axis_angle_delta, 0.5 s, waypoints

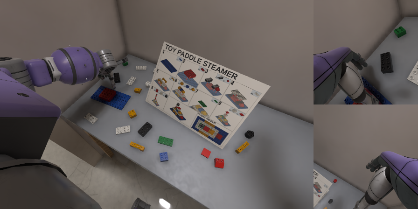R 494 -192 599, 0 0 -100, 100 0 0, 96, tips 15 -12 123, 21 106 124, 4 106 125, -13 107 122. L 468 522 62, -1 0 -100, -34 -94 1, 81, tips 15 1 124, 23 -94 126, 6 -94 125, -10 -40 66. Base. Head 30 55. Camera 127 36 613, 50 29 -82, 50 -87 0

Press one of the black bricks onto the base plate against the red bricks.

right position: 0.0 0.0 0.0
left position: 7.5 2.2 -0.4; rotation: 0.00 -0.03 -1.00 25.5; thumb: 0.0 0.1 0.0; index: 0.0 -0.1 0.0; middle: 0.0 -0.1 0.0; ring: 0.0 0.0 0.0
